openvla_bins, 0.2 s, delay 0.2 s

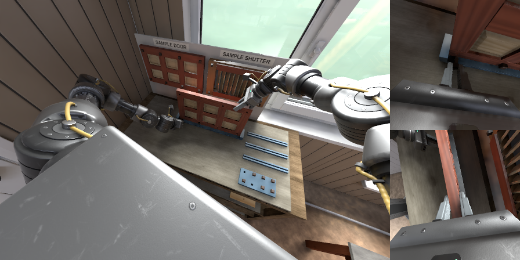R 214 -119 664, -47 36 81, 36 -75 55, 22. L -102 -58 862, 26 -12 96, 93 29 -22, 13. Base. Head 34 54. Camera 707, 0 -58 -81

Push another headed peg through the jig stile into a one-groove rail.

128 128 128 128 128 128 0 128 126 128 128 127 129 0 128 128 128 128 128
